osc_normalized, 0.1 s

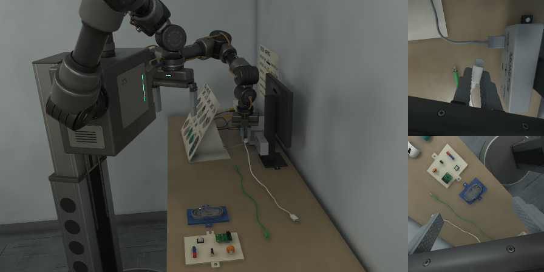R 305 -97 412, 0 0 -100, -97 23 0, 110. L 436 425 116, 0 10 -100, 100 6 0, 15. Base. Camera 662 -1139 755, -24 90 -37, 97 24 -4

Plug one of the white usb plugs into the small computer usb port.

[0.000, 0.000, 0.000, 0.000, 0.000, 0.000, -1.00, -0.043, 0.143, -0.004, -0.008, -0.006, -0.145, 1.00, 0.000, 0.000, 0.000]
